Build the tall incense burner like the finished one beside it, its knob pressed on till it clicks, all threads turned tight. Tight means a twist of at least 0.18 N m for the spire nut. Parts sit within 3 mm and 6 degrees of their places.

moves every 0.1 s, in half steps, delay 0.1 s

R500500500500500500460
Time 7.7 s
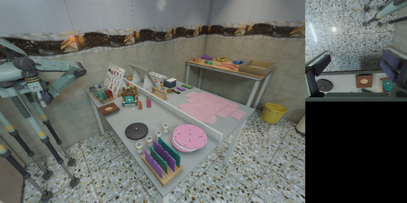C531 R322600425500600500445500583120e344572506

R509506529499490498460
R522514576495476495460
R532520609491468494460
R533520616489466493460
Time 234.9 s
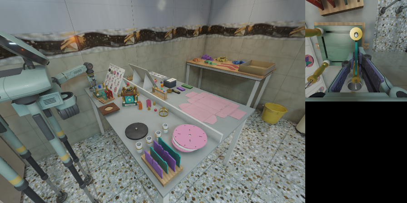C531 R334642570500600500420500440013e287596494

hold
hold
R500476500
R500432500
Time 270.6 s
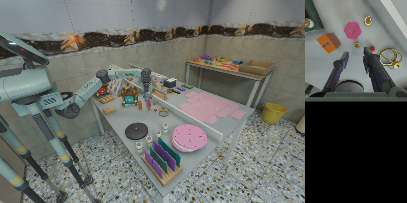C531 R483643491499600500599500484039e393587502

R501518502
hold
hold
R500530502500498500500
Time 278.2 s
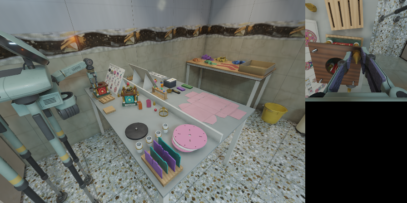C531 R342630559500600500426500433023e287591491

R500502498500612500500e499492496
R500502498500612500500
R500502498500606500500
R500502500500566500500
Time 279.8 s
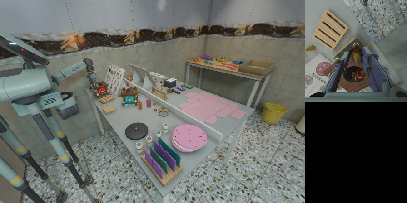C531 R342630559500600501400500496033e286592491

R500500500498386500500
R500498500500388500500e503468486
R498498500500388500500e502478490
R500498500500386498500e499498498
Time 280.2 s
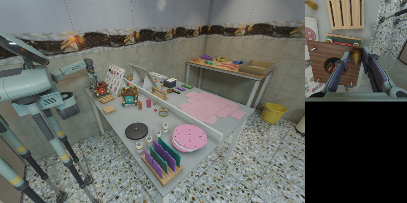C531 R342630559500600500429500429033e287586489

R500502500500386498500
R500502500500386500500e500500500
R500500500500386500500e500500500
R500500500500386500500e502498500
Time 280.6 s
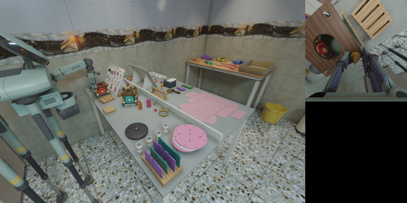C531 R342630559500600500517500401033e287585489

R498498500500386500500e500502502
R500500500500384500500
R502502500500386500500e500506502
R500500500500388500500
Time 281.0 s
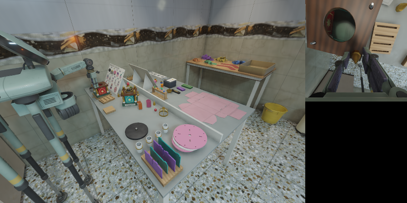C531 R342630559500600500586501448033e287585488

R500500500500386498500e500500500
R498498500500388500500e498504501
R500500500498386500500
R502500500500386500500e501502502
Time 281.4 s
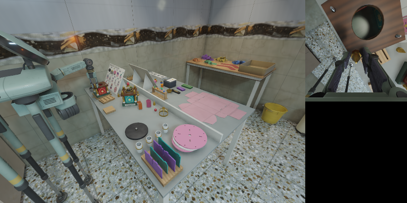C531 R342630559500600500596500529033e287586489

R500500500500386500500
R500502500500388500500e498504500
R498500500500384500500e498506501
R500500500500392500481
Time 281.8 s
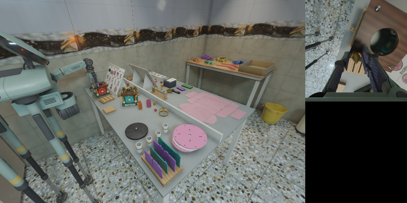C531 R342630559500600500541500591033e287585489

R500500500500434500500
R500498500500474500500
hold
hold
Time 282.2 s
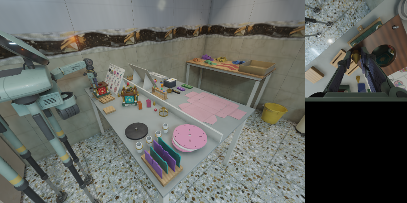C531 R342630559500600500501500600024e287584488

hold
R500500498500510500500
R500500498500548500500
R500500498500590500500
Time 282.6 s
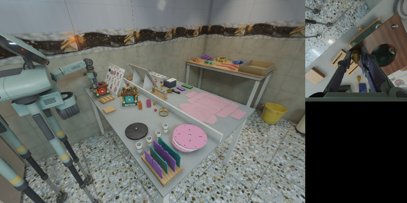C531 R342630559500600500508500600023e287584488

R500500498500610500500
R500500498500614500500
R500500500500618500500
R500500500500618500500
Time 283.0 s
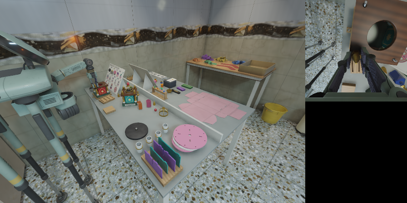C531 R342630559500600500577500563023e286589490

R500500498500614500500e501502502
R500500498500614500500
R500500498500616500500e500500500
R500500500500616500500e500494498
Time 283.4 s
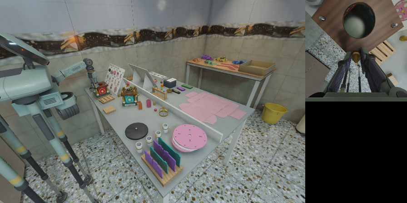C531 R342630559500600500598500482023e286592491

R500500500500612500500
R500500498500614500500e500506502
R500500498500614500500e500494498
R500500498502614500500
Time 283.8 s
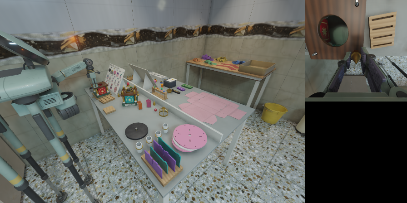C531 R342630559500600500561500420023e286592491

R500500498502614500500e500504502
R502500499500616500500e500494498
R502500499500614500500
R500500498500616500500e500500500
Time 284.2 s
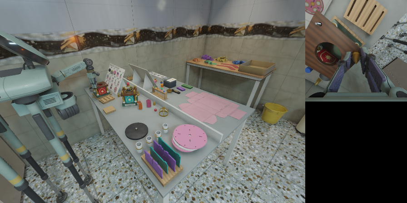C531 R342630559500600500470500405023e286592491

R500500498500616500500e500496498
R500500498500614500500
R500500498500616500500e500496498
R500500498500614500500e501490496
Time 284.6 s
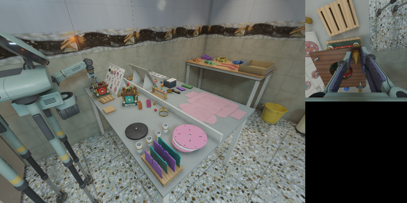C531 R342630559500600500408500461023e286593491

R500500498500614500500
R500500498500606500500
R500500498500568500500
R500500498500524500500
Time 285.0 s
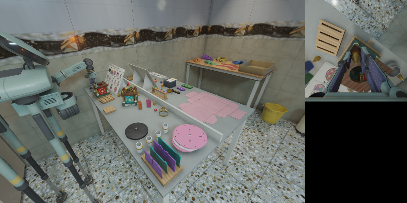C531 R342630559500600500407500538023e286594492

hold
hold
R500500498500498500510
hold
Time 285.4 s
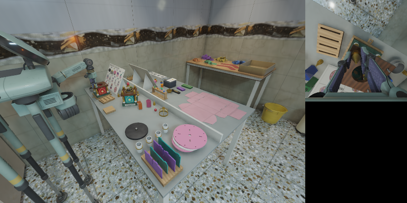C531 R342630559500600500409500542023e286594492

hold
hold
R500500500500492500500
R500500500500454500500
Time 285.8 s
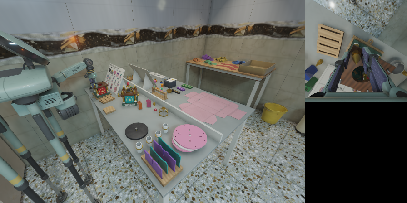C531 R342630559500600500409500541034e286594492

R500500500500412500500
R500500500500392500500
R500498500500386500500e503468488
R500500500500386500500
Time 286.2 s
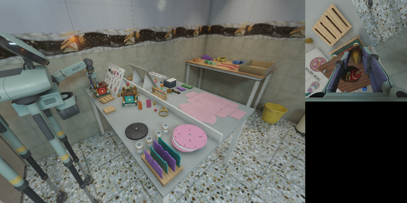C531 R342630559500600500402500478034e286591491

R500500500500386500500
R498500500500386500500e502484492
R500498502500386498500e499498498
R500498502500388500500
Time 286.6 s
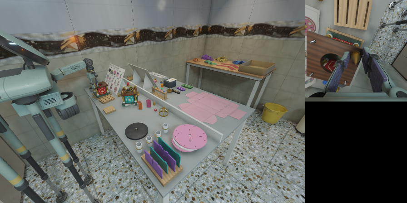C531 R342630559500600500452500412034e287586489

R500500500500388500500e500502502
R500500498500388500500
R500502500500386500500e500498498
R500500500500386500500e500504502
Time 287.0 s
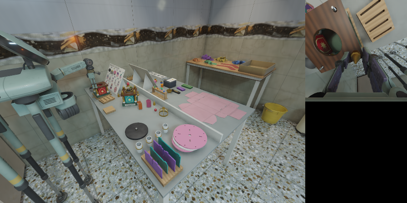C531 R342630559500600500534500406034e287585489

R500500500500390498500
R500500500500388500500e500506502
R500500500500388500500
R502500500500386500500e500502500
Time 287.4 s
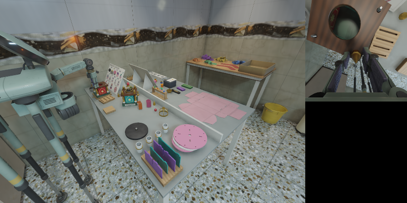C531 R342630559500600500593500462034e287585489

R498498500500386500500e500504502
R500500500500388500500
R500500500500388500500e500500500
R500500500500388500500e500502502
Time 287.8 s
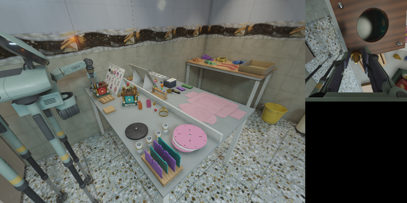C531 R342630559499600500589500545034e287585488

R500502500500386498500e499506504
R500500500500388500500e500504502
R500500500498388500500
R500500500500386500500e500500500
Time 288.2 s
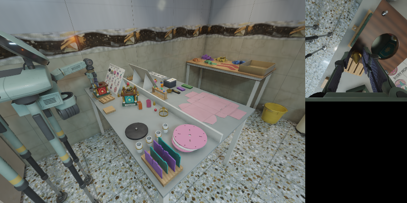C531 R342630559500600500526500596034e287586489

R500500500500392500480
R500500500500434498500e498500500
R500498500500476500500
R500500500
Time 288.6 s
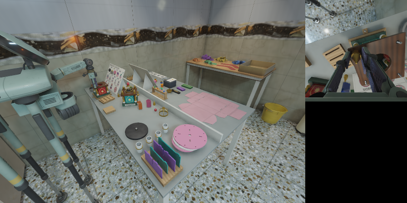C531 R342630559500600500466500594026e287585488

hold
hold
hold
hold
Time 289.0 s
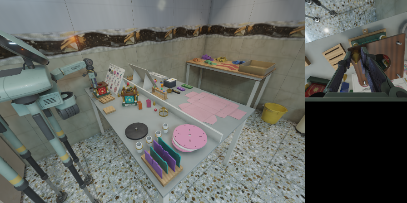C531 R342630559500600500465500594024e287585489

R500500498500508500500
R500500498500548500500
R500500498500590500500
R500500498500610500500
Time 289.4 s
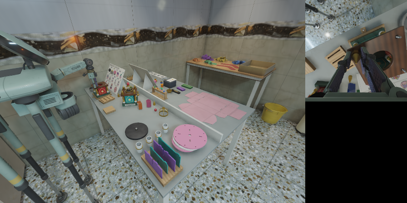C531 R342630559500600500488500599023e287586489

R500500498500612500500
R500500500500614500500
R500500498500614500500e500508502
R500500498500614500500e500500500
